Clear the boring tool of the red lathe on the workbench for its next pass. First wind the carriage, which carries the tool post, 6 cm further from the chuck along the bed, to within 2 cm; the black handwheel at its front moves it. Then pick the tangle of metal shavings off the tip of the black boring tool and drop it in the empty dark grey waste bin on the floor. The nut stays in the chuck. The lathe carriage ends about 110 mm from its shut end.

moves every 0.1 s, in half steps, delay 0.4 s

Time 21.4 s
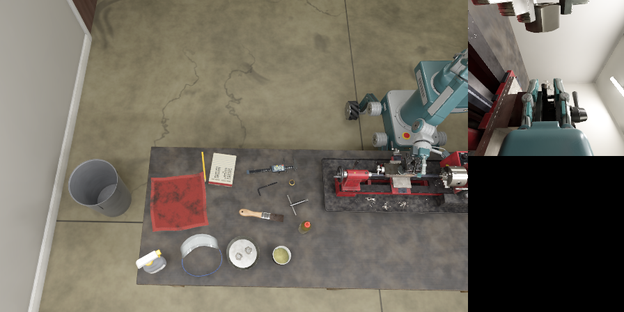C568 R683845374478501402499400499024

R500500504500500502494
R502500506500500502489
hold
hold
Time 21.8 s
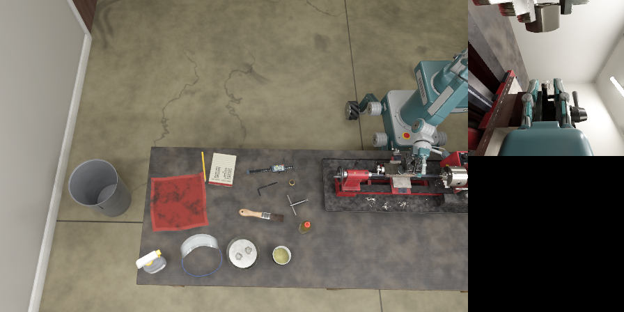C568 R683845374478501402499400499024

hold
hold
R500504504500500498490
hold
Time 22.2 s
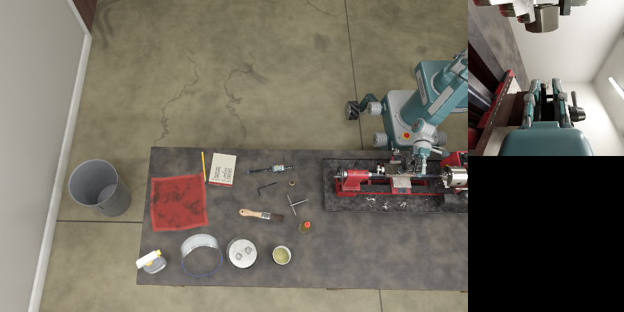C568 R684845374478500402500400500020

hold
R502500504
R504496504
R512496503
R518496503
R522496503
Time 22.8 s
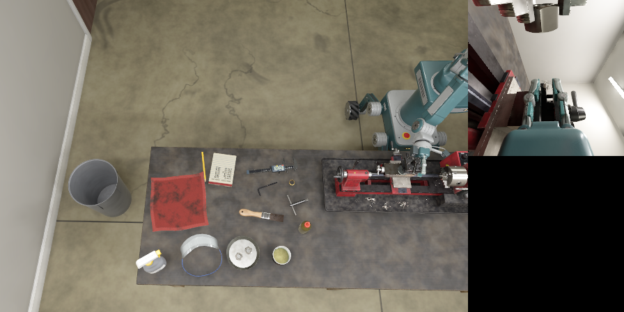C568 R683845374478500402500400500019

R524496502
R524496502
R522496501
R514496501
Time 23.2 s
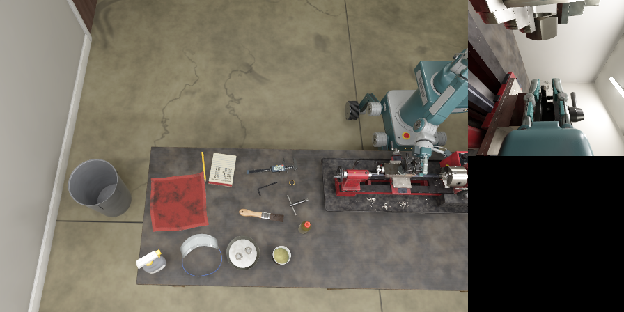C568 R686845374478501402500400499019

hold
hold
hold
R499484522502502498500
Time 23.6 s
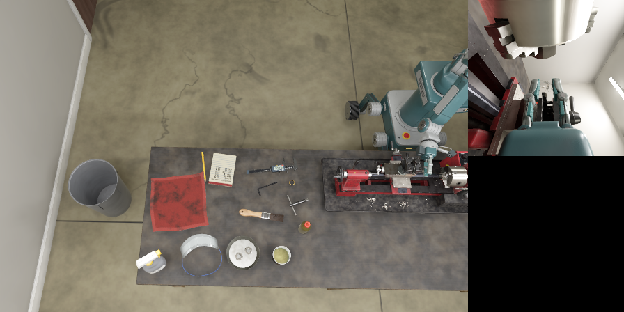C568 R690845374478501402499400499019

R501474542504506494500
R501464554509510485500
R502462556513514479500
R501464550514516475500
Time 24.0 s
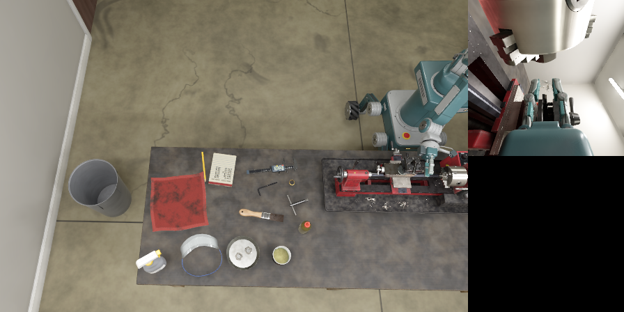C568 R691845374478501402499400499019

R503470544514518473500
R503474540514520473500
R502476538512520475500
R500480536510520475500
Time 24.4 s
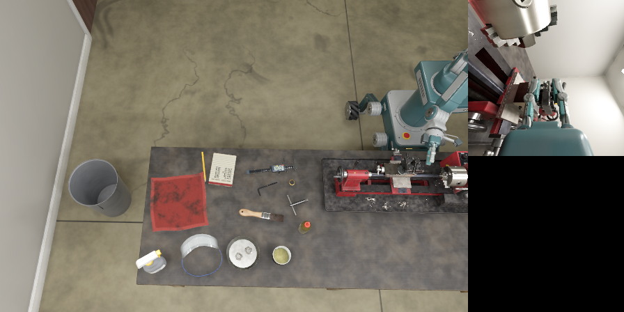C568 R691838385471511405487401493019

R500480534510522473500
R500480534510522473500
R500482534508522475500
R500486532508524475500
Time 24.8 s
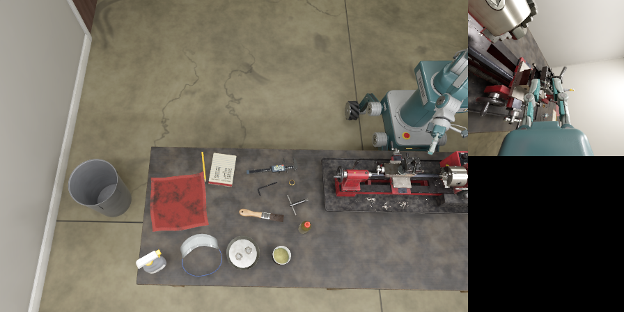C568 R692833394461526412466407487019

R500486532509524477500
R498486532509524477500
R498486532507524478500
R498488532507526478500
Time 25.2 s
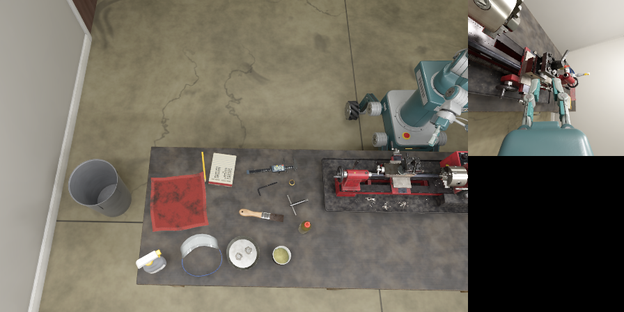C568 R692830401454540421446416489019

R498490534507528478500
R498492534507528480500
R498490534505528482500
R498492532505526482500
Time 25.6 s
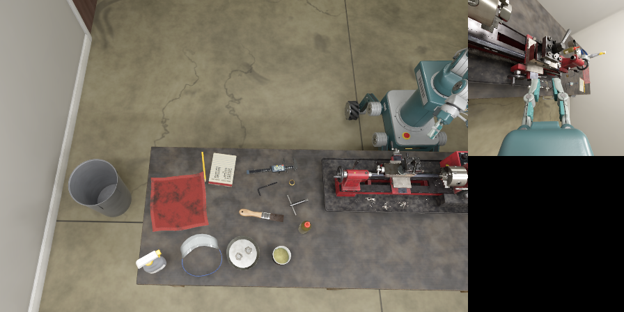C568 R692827408448553433431428496019

R498494530507524482500
R498494524505520486500
R499494518503514492500
hold
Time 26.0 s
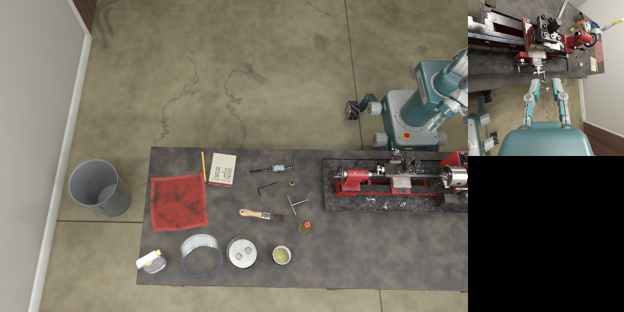C568 R692826415445564447421439509019

R498498502500502498500
hold
R500498502500500500500
hold
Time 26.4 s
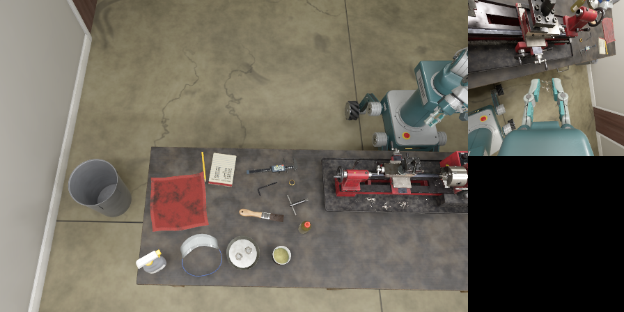C568 R691825420444571456418446518019

hold
hold
hold
R498498500
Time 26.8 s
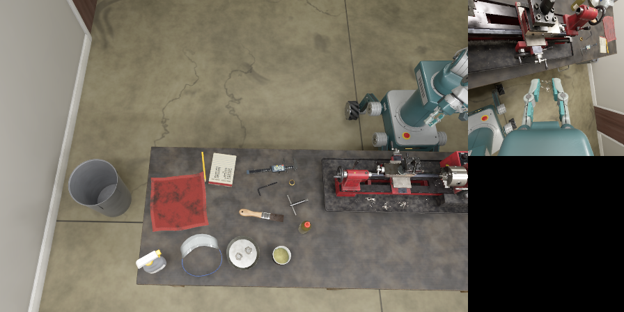C568 R691825420445571456417447518019

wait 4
B500498500
B499494500
B499490500
B499486500
R494500500 B499483500
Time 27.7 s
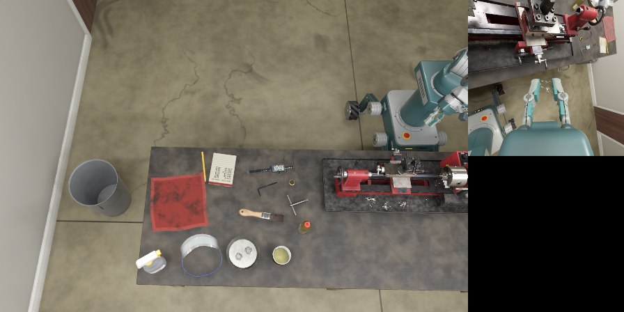C568 R691825420445571456417447518019

B498480500
B498478499
B498475499
B498472500
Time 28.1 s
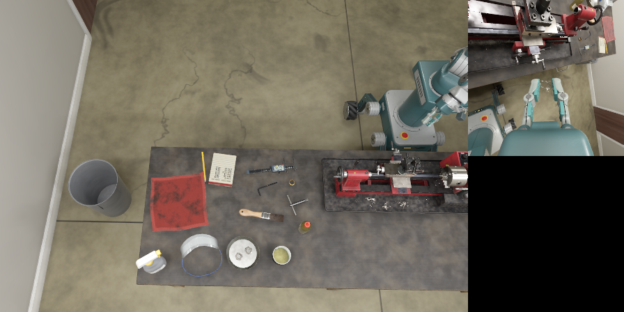C568 R689825420445571456418446518019

B497468500
B497465499
B497462499
B496459500
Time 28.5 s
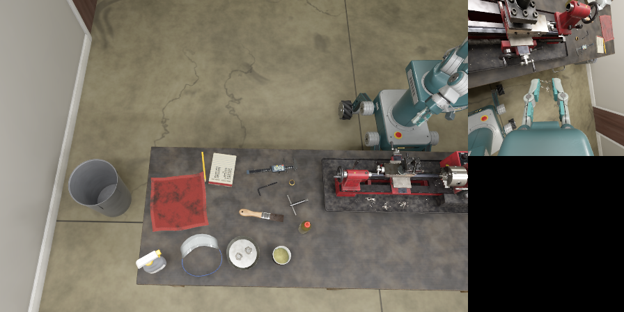C568 R678825420444571456418446518019

B496457500
B496454499
B496451499
B495449499
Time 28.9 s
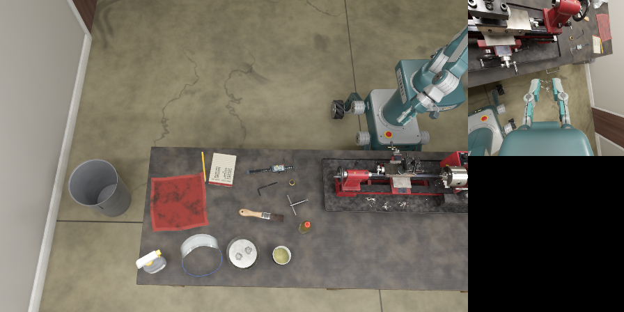C568 R662825421444571456418446518019

B495446499
B495444500
B495442500
B495440499
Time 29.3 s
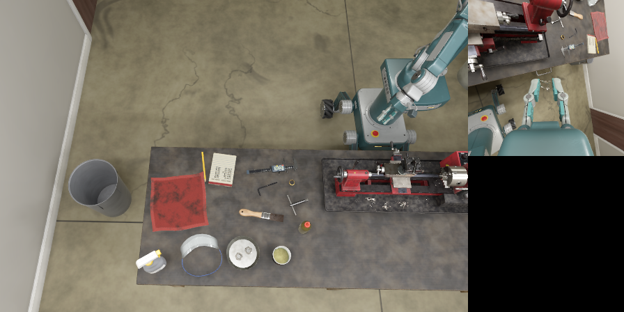C568 R645825423444571456418446518019

B495438499
B495436499
B494434499
B494433499
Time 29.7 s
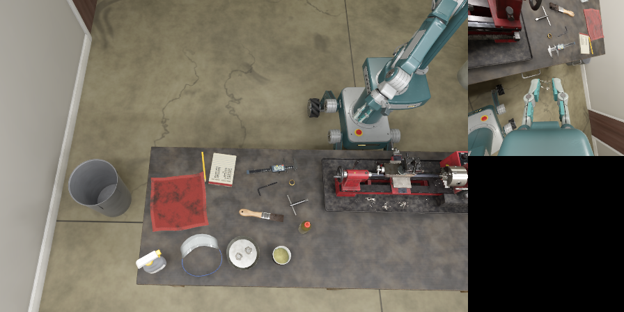C568 R618825425444571456418446518019

B494432499
B494431499
B494428499
B494428499
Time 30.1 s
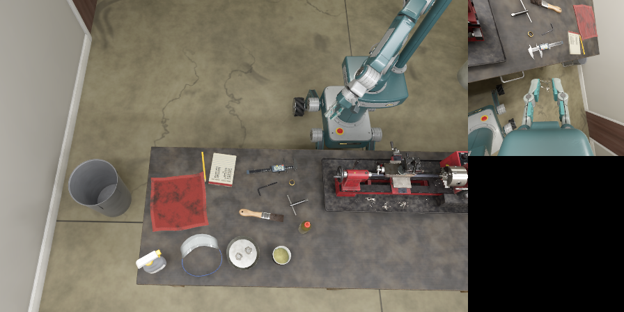C568 R589825427444571457418446519019

B493426499
B493426499
B493425499
B494424499
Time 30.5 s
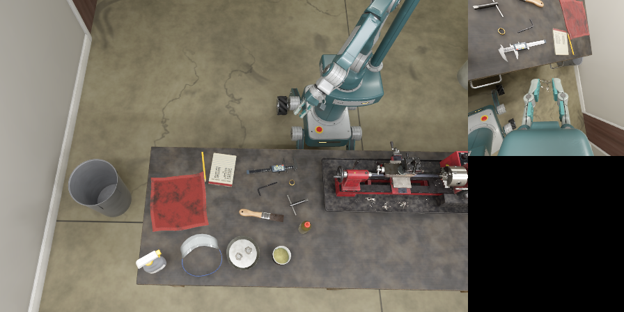C568 R563825429444571457418446519019

B494425499
B493424499
B493424499
B493424499
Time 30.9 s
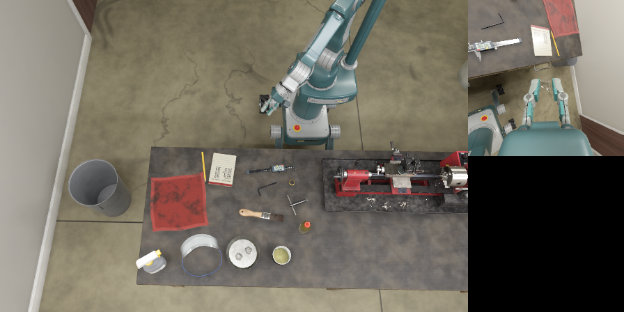C568 R530825431444571457418446519019

B494424499
B494424499
B494425499
B493426499
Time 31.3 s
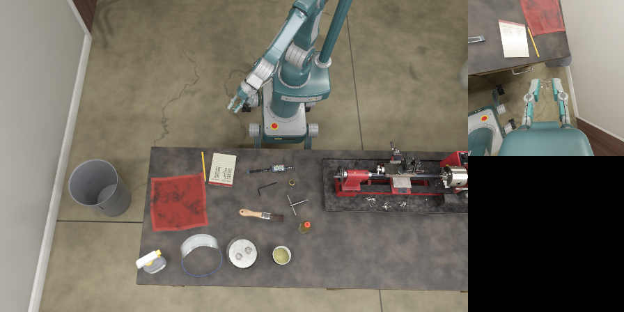C568 R492825435444571457418446519019

B493427499
B494428499
B494428499
B494429499
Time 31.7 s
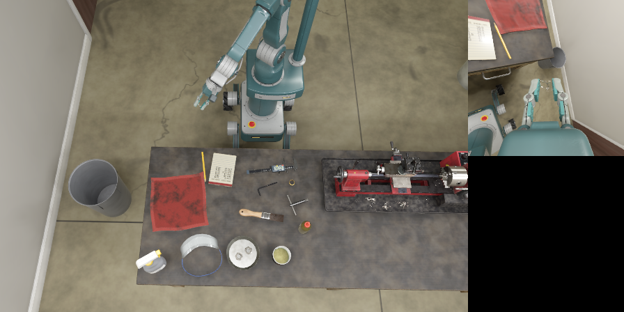C568 R458825437444571457418447520019

B494430499
B494432499
B494434499
B494436500
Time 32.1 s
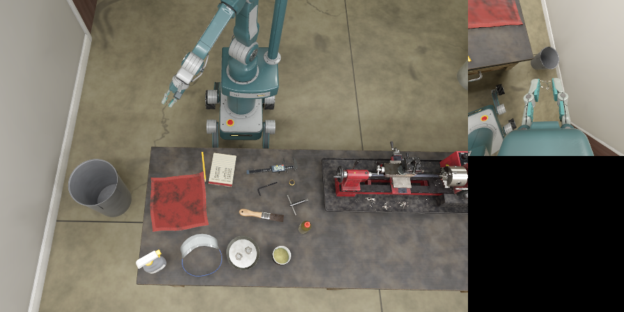C568 R426825440444571457418447520019

B495438500
B495439499
B495441499
B495443499
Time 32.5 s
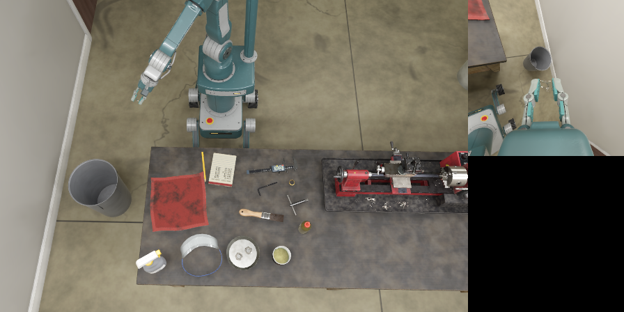C568 R396825443444571458418447520019

B495446499
B495448499
B496451500
B496453500
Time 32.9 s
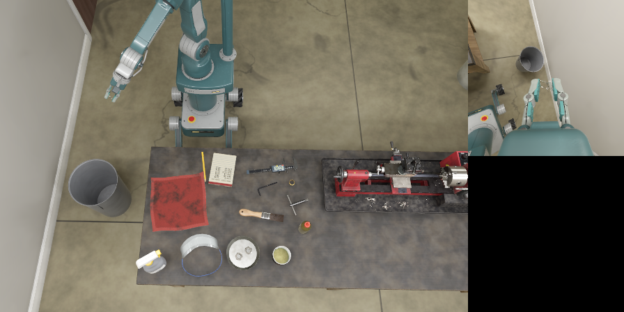C568 R369825445443571458418447520019

B496456499
B496458499
B497461499
B497464500
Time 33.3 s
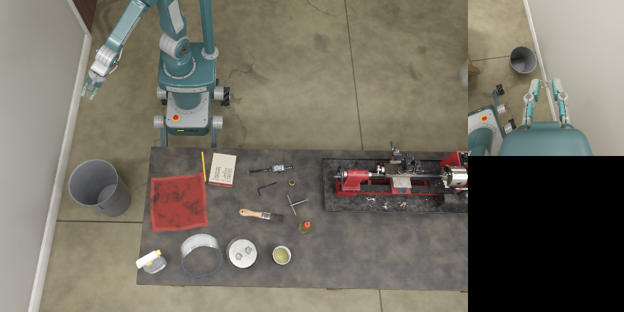C568 R345825448443571458418447521019

B497467500
B497470500
B498473499
B498477499
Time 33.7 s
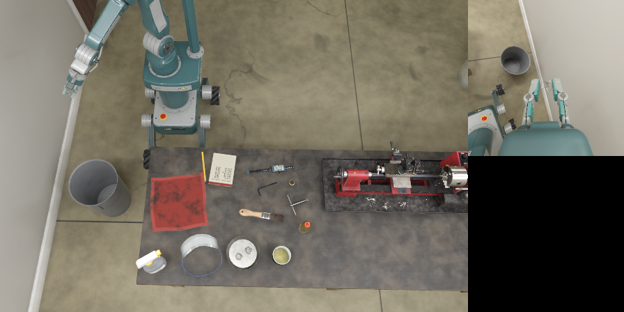C568 R327826450443571458418447521019

B498480500
B498483500
B499486500
B499489500
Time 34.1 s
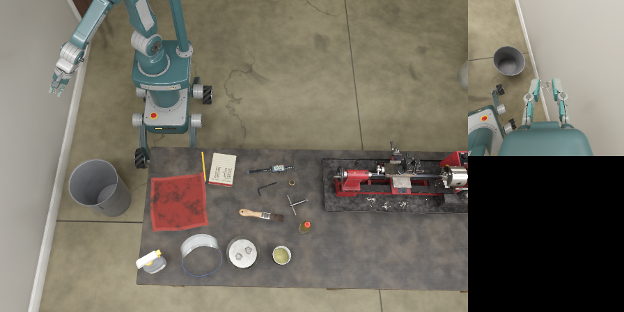C568 R313826451443571458418447521019

B499492500
B500496500
hold
hold
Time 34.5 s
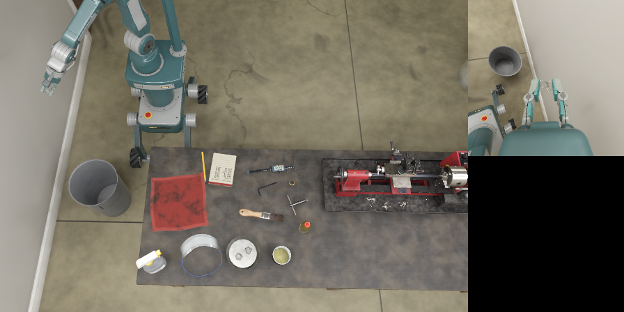C568 R305825452443571458418447521019

hold
hold
hold
R498520494500498498500
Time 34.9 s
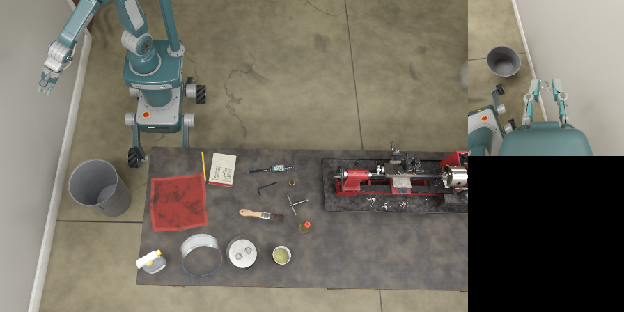C568 R303826452443571458418447521019

R497546484500494496500
R495570478498492496500
R492586474494490494500
R492594470492490495500
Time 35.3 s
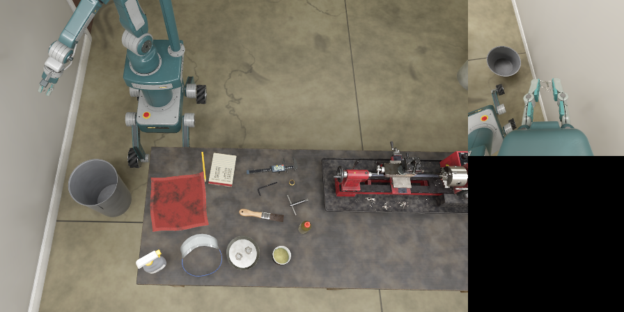C568 R304825452443571458418447521019

R492594470492490493500
R494596472494492492500
R494596472494492492500
R496598472493492490500
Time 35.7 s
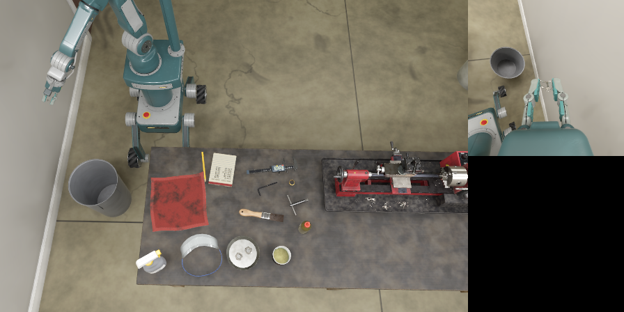C568 R302840447448572454415450517019

R496598474493494490500
R496596474495494490500
R494594474496494492500
R496596474496496492500
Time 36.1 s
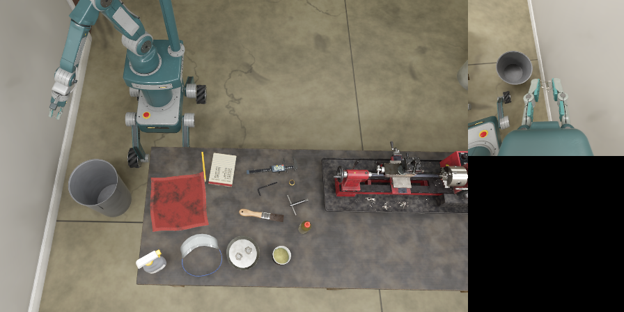C568 R301862440455572447412455514019

R496598476496496492500
R496598476496496492500
R497596478496498492500
R499594478497498492500
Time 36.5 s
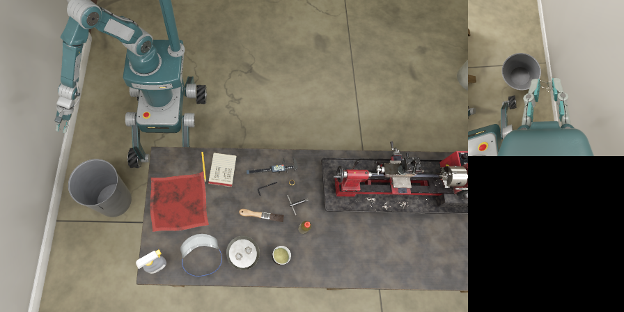C568 R299884434463573442408462511019

R499594478497496492500
R499598478498496494500
R499596480498498496500
R501596480500498496500
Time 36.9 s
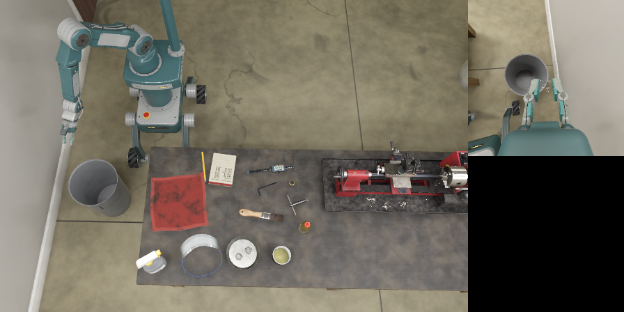C568 R298906429469573439406468510019

R501596482500498496500
R499596482
R499598482500498498500
R501596482
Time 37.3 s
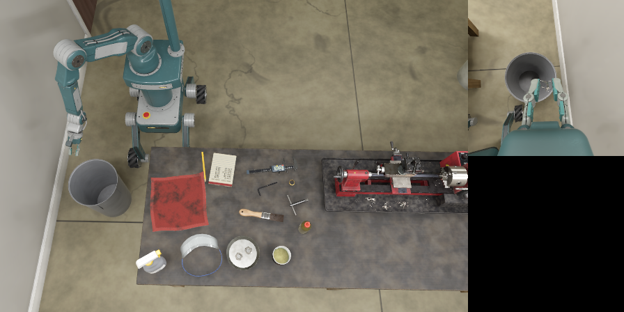C568 R298928423474573437404473508019

R501598484500498498500
R501598484500498500500
R501598484
R503598484502498502500
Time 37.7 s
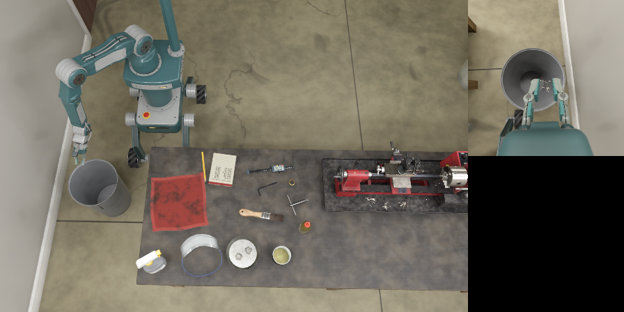C568 R298948419476574437403475507019

R503598486
R501594486502498504500
R501586488502498504500
R501566490502498504500
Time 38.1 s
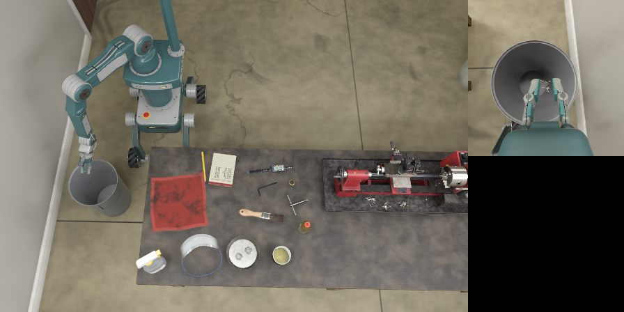C568 R298973415478574437403476505019

R502546494
R500520496
hold
hold
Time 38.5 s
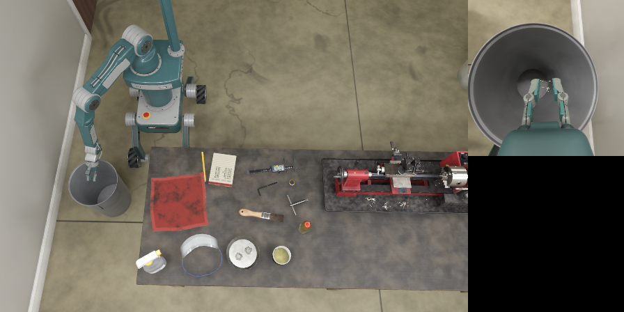C568 R298994412478575438403475503019

R502496502
R502496502500500500521
hold
R500496500
